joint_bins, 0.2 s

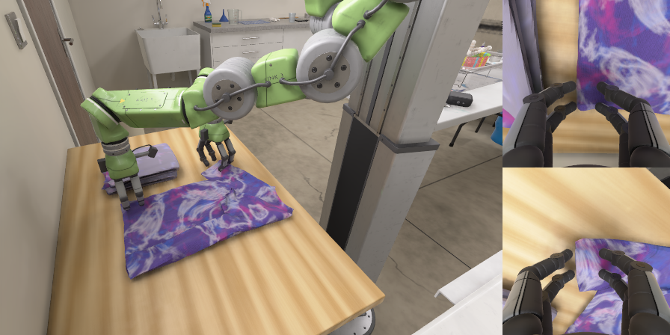R joints -10 -39 49 90 138 125 9, 338 -147 23, -2 2 -100, -73 68 3, 38, tips 19 -27 147, 18 27 147, -18 28 147, -18 -27 147. L joints -23 27 33 23 30 -102 -16, 578 -1 25, -1 4 -100, -33 94 4, 29, tips 19 23 146, 18 -23 147, -18 -23 147, -18 23 147. Torso joints 766. Base. Camera 365 610 518, -15 -81 -57, -98 18 1

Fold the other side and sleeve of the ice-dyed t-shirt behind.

128 129 126 127 129 127 130 78 128 128 128 128 128 128 128 128 128 128 128 128 128 129 126 128 127 130 127 60 128 128 128 128 128 128 128 128 128 128 128 128 128 128 128 128
